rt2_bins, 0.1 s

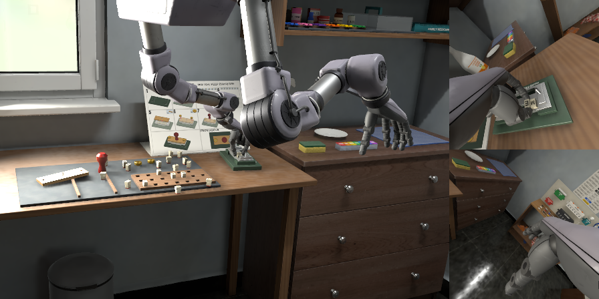R 385 -348 1072, 0 0 -100, 100 0 0, 96, tips 15 -12 123, 26 105 124, 5 106 125, -16 106 122, -40 102 103. L 520 329 850, 0 0 -100, -99 12 0, 5, tips 15 -32 124, 22 -60 125, 5 -45 63, -12 -43 55, -28 -40 51. Base. Camera -688 -1052 1413, 61 74 -29, 78 -62 6

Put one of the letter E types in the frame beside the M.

0 128 128 128 128 128 128 0 128 128 128 128 128 128 128 128 128 128 128 128 128 128 128 128 128 128 128 128 128 239 128 129 128 128 127 128 128 128 128 128 128 128 128 128 128 128 128 128
